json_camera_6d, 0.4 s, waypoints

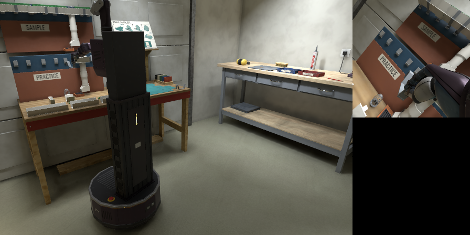R -815 -434 1814, -36 74 56, -73 -60 34, 0, tips 12 34 103, 20 43 106, 5 44 104, -8 36 47, -18 35 43. Base. Camera 1301, 1 -93 -36
{"arm": {"position": [-0.815, -0.434, 1.814], "rotation": [-0.589, 0.290, -0.755, -0.725, -0.601, 0.335], "gripper": 0.000, "thumb": [0.012, 0.034, 0.103], "index": [0.020, 0.043, 0.106], "middle": [0.005, 0.044, 0.104], "ring": [-0.008, 0.036, 0.047], "little": [-0.018, 0.035, 0.043]}, "base": [0.000, 0.000, 0.000]}

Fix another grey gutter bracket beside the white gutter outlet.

{"arm": {"position": [-0.870, -0.514, 1.848], "rotation": [-0.788, 0.215, -0.577, -0.546, -0.678, 0.492], "gripper": 0.000, "thumb": [0.021, 0.076, 0.068], "index": [0.011, 0.014, 0.086], "middle": [0.003, 0.021, 0.087], "ring": [-0.009, 0.036, 0.047], "little": [-0.018, 0.035, 0.043]}, "base": [0.000, 0.000, 0.000]}
